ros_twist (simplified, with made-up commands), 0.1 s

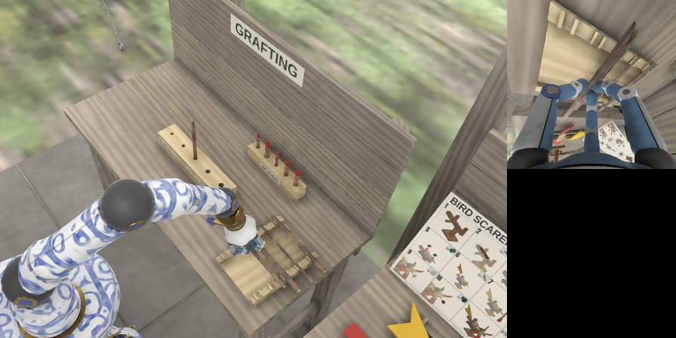R 586 -100 855, 28 -13 -95, 96 4 28, 7, tips 0 -15 147, 8 6 146, -9 5 145. Base. Camera 149 -638 2067, 39 49 -78, 82 -58 4

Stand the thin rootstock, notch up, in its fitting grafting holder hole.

twist: {linear: {x: -0.009, y: 0.169, z: 0.071}, angular: {x: 0.00, y: 0.00, z: 0.00}}
gripper: {position: 0.000}
thumb: {thumb_x: 0.000, thumb_y: 0.000, thumb_z: 0.000}
index: {index_x: 0.000, index_y: 0.000, index_z: 0.000}
middle: {middle_x: 0.000, middle_y: 0.000, middle_z: 0.000}
cmd_vel: {linear: {x: 0.000, y: 0.000}, angular: {z: 0.00}}
